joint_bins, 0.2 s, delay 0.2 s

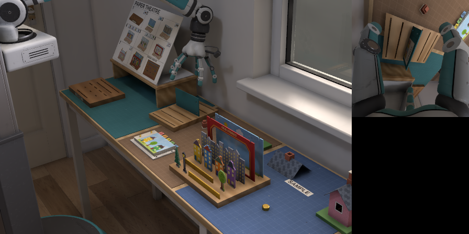R joints 25 69 56 -6 69 -163, 627 -291 160, -26 2 -96, -74 63 21, 158, tips 0 -95 144, 90 -29 144, 56 77 144, -56 77 144, -91 -30 144. Torso joints 847. Base. Camera -622 -1700 929, 57 69 -45, 75 -65 -5

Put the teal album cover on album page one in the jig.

128 138 121 128 124 129 255 128 128 128 128 128 128 128 128 128 128 128 128 128 128 128 128 128 128 128
